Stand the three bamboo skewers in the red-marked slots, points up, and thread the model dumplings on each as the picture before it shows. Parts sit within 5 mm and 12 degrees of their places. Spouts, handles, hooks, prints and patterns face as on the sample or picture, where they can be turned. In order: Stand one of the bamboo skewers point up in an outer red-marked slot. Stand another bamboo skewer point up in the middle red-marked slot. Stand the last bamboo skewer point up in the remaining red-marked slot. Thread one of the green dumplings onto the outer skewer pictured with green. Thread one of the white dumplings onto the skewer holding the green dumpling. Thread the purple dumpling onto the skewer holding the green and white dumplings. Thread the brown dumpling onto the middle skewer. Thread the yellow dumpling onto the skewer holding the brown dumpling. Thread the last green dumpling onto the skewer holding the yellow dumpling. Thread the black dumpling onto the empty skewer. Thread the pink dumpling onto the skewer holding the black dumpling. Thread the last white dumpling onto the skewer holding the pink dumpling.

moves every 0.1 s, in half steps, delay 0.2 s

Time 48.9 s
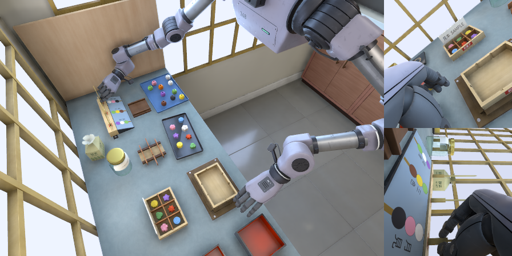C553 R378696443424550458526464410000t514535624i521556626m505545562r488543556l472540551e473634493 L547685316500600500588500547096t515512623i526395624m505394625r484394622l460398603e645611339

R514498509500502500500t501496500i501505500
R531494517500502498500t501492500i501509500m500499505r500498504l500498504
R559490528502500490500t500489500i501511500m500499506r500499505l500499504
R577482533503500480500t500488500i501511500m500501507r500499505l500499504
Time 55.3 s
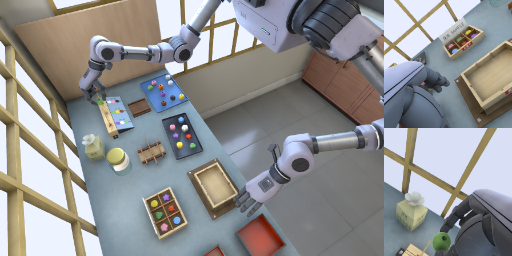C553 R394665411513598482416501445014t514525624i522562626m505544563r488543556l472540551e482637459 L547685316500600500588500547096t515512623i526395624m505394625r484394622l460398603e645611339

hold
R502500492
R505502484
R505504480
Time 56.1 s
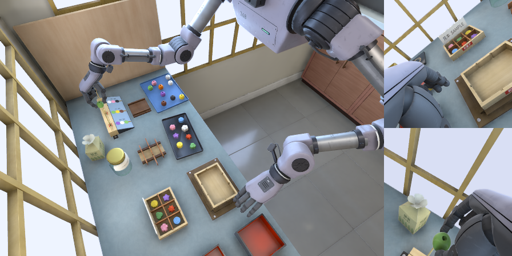C553 R395666407512598482416500445014t514525624i522562626m505544563r488543556l472540551e483637456 L547685316500600500588500547096t515512623i526395624m505394625r484394622l460398603e645611339

R500520500
R502530500
R500538500
R500550500
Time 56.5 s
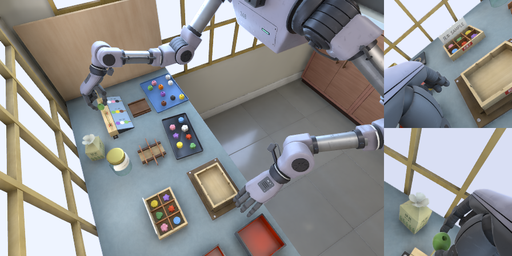C553 R395670407512598482416500445014t514525624i522562626m505544563r488543556l472540551e484637457 L547685316500600500588500547096t515512623i526395624m505394625r484394622l460398603e645611339

R498562500
R498564500
R500560500
R500542500
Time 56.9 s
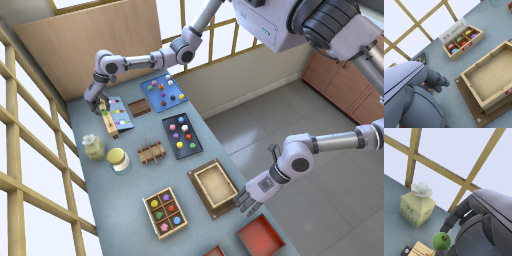C553 R395682407513597482417501445014t514525624i522562626m505544563r488543556l472540551e485638457 L547685316500600500588500547096t515512623i526395624m505394625r484394622l460398603e645611339

R500528500
R498512500
hold
R500500500
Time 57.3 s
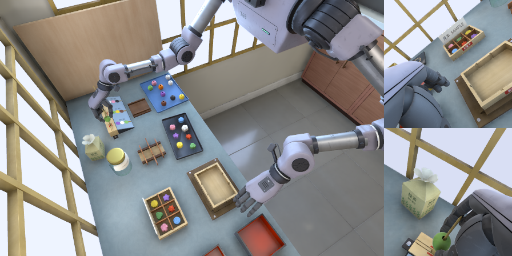C553 R395690407513597482416500445014t514525624i522562626m505544563r488543556l472540551e484638457 L547685316500600500588500547096t515512623i526395624m505394625r484394622l460398603e645611339

hold
Rt502509498i499491497
R500500500t501503499i500497499
R500502500500498500500t500499500i500501500
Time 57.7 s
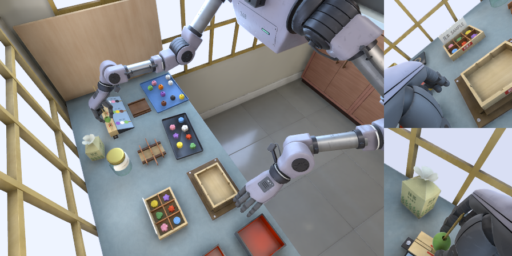C553 R395690407512598482416500445014t514525624i522562626m505544563r488543556l472540551e484638457 L547685316500600500588500547096t515512623i526395624m505394625r484394622l460398603e645611339

hold
Rt500499500i500501500
Rt500499500i500501500
R500498500t500497500i500503500
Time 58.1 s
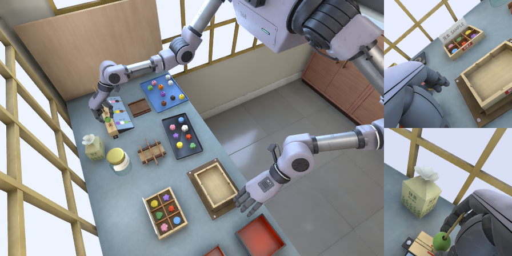C553 R395691407513598482417500444016t514523624i522564626m505544563r488543556l472540551e484638457 L547685316500600500588500547096t515512623i526395624m505394625r484394622l460398603e645611339

R500480500t501494500i501508500m500499503r500499503l500499502
R500458500500502500500t501491500i501511500m500499507r500498506l500499504
R500430500i501510500m500499508r500498508l501498505
R502406504t500497500m500500506l500499505
R513404520t500501500m500500505r500500504l500499504
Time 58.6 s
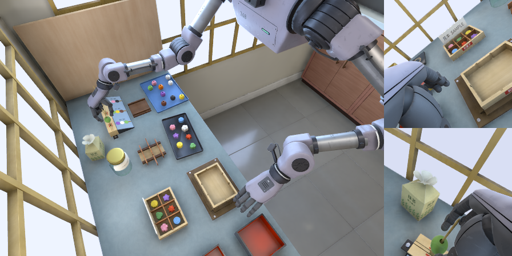C553 R395684407512598482416500445027t515516624i523573626m505543568r488541560l473539554e485638457 L547685316500600500588500547096t515512623i526395624m505394625r484394622l460398603e645611339

R528420543l500500503
R551464572502500500500r500500502
R565508592
R574530603502500500500
